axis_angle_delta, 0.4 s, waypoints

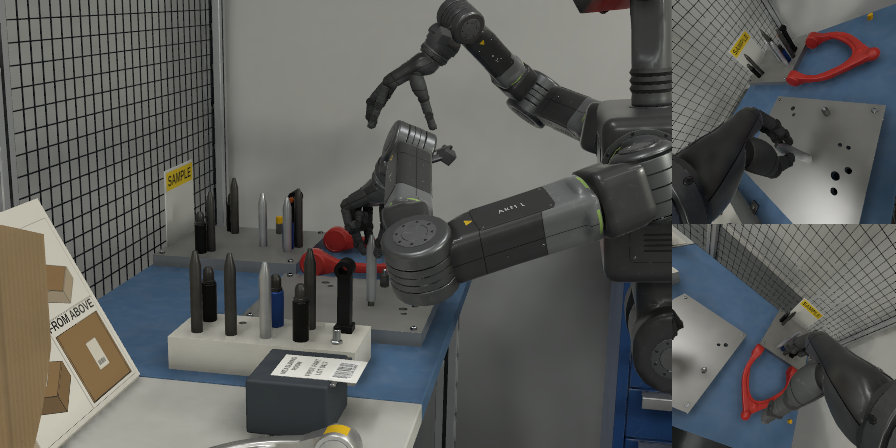R 452 -275 315, 0 0 -100, 100 -1 0, 96, tips 15 -12 123, 21 106 124, 4 106 125, -13 107 122, -28 104 102. L 461 -32 128, 1 -2 -100, -76 65 -2, 10, tips 15 -34 124, 23 -59 125, 6 -60 125, -10 -43 56, -22 -41 51. Base. Camera 157 1599 562, 21 -95 -23, -98 -22 0

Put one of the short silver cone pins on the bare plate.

right position: 0.0 0.0 0.0; rotation: -0.36 0.11 0.93 0.5; thumb: 0.0 0.0 0.0
left position: 0.0 0.0 -1.0; rotation: 0.68 0.64 -0.36 0.1; gripper: 0.0; thumb: 0.1 -1.3 -0.4; index: 0.0 0.6 -0.2; middle: 0.0 0.6 -0.3; ring: 0.0 0.1 0.0; little: 0.0 0.0 0.0
base: 0.0 0.0 0.0
